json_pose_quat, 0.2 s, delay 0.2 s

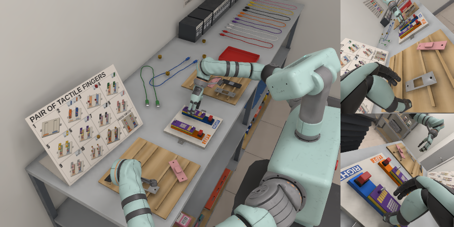R 508 -241 899, 2 2 -100, 3 100 2, 40, tips 12 13 105, 17 65 105, 3 66 106. L 501 236 950, 0 0 -100, -50 87 0, 42, tips 13 -12 105, 18 -67 106, 4 -67 106. Base. Camera 99 737 1847, 35 -64 -68, -87 -49 1
{"right": {"position": [0.508, -0.241, 0.899], "rotation": [0.012, 0.014, 1.000, 0.009], "gripper": 0.040, "thumb": [0.012, 0.013, 0.105], "index": [0.017, 0.065, 0.105], "middle": [0.003, 0.066, 0.106]}, "left": {"position": [0.501, 0.236, 0.950], "rotation": [0.001, 0.259, -0.966, 0.002], "gripper": 0.042, "thumb": [0.013, -0.012, 0.105], "index": [0.018, -0.067, 0.106], "middle": [0.004, -0.067, 0.106]}, "base": [0.000, 0.000, 0.000]}

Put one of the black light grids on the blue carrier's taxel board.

{"right": {"position": [0.504, -0.241, 0.927], "rotation": [0.009, 0.124, 0.992, 0.005], "gripper": 0.042, "thumb": [0.013, 0.012, 0.105], "index": [0.017, 0.067, 0.105], "middle": [0.003, 0.067, 0.106]}, "left": {"position": [0.501, 0.237, 0.950]}}
